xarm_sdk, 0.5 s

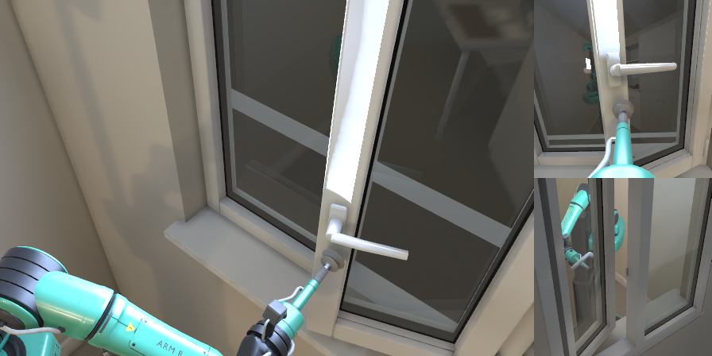R 94 -646 1417, 74 -67 1, -67 -74 1, 40. Camera -402 -476 2130, 70 -7 -71, -10 -99 1
arm.set_servo_cartesian([93.9, -646.1, 1417.5, 60.8, -89.4, 77.0])
arm.set_gripper_position(850)

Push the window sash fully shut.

arm.set_servo_cartesian([103.4, -645.6, 1417.2, 51.1, -89.5, 94.3])
